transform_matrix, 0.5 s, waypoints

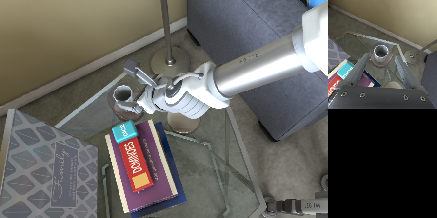R 731 -160 756, 63 -32 -71, -45 -89 0, 71. Camera 555 101 1292, 15 -38 -91, -98 -17 -9
matrix: 0.631 -0.452 0.630 0.731 -0.319 -0.892 -0.321 -0.160 0.707 0.002 -0.707 0.756; gripper: 0.071

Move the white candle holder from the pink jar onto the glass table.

matrix: 0.632 -0.453 0.630 0.772 -0.319 -0.892 -0.321 -0.177 0.707 0.002 -0.708 0.702; gripper: 0.068
